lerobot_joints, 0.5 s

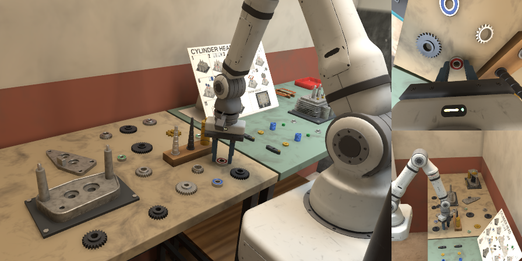R joints 0 29 132 0 19 47, 441 3 19, 0 0 -100, 72 69 0, 36. Torso joints 499. Base. Camera -183 575 496, 73 -54 -42, -58 -81 6
{"j1.pos": -0.5, "j2.pos": 29.1, "j3.pos": 132.2, "j4.pos": -0.3, "j5.pos": 18.9, "j6.pos": 47.2, "grip.pos": 32, "t1.pos": 499.3, "forward.pos": 0.0, "left.pos": 0.0, "turn_left.pos": 0.0}

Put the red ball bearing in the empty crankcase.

{"j1.pos": -5.1, "j2.pos": 21.6, "j3.pos": 130.9, "j4.pos": -0.2, "j5.pos": 27.6, "j6.pos": 56.6, "grip.pos": 24, "t1.pos": 499.2, "forward.pos": 0.0, "left.pos": 0.0, "turn_left.pos": 0.0}
